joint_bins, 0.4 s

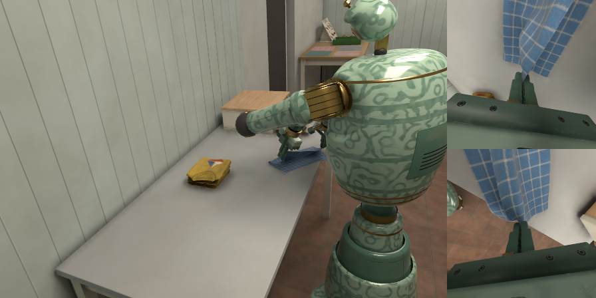R joints 49 29 -76 114 68 -125 30, 422 -129 835, 37 -18 -91, 93 0 38, 2. L joints 72 24 -97 108 81 -115 38, 440 111 851, 34 23 -91, -94 2 -34, 2. Torso joints 344. Base. Camera -650 942 1558, 81 -40 -43, -48 -87 -9

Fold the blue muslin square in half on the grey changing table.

128 128 129 127 129 130 126 12 135 125 136 113 145 131 109 11 128 128 128 128
